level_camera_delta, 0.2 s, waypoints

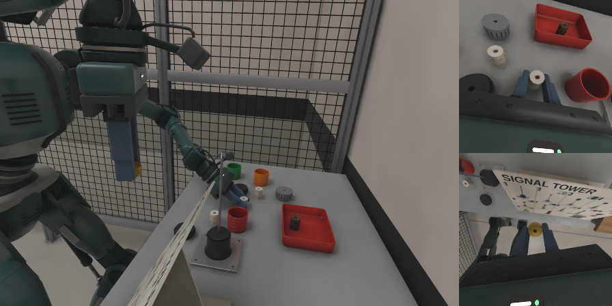R -121 133 289, 0 100 1, 19 1 -98, 27. L 66 434 692, 78 58 -23, -28 0 -96, 27. Base. Camera 1217, 2 36 93, 100 -5 0

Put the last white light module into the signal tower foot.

R500500500500500500473 L500500500500500500486 B500500500
